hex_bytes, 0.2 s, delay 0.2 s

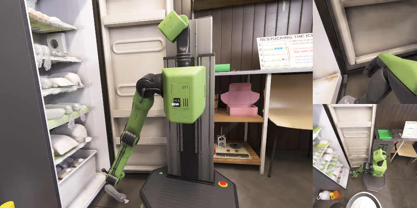R -341 736 1081, -51 73 47, 59 -11 80, 64, tips 15 7 125, 21 87 126, 4 86 126, -13 87 122. Base. Camera 882, -1 19 98, 100 5 0

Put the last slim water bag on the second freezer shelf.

7FC802804800800800542800800800800800800800800800800800800800800800
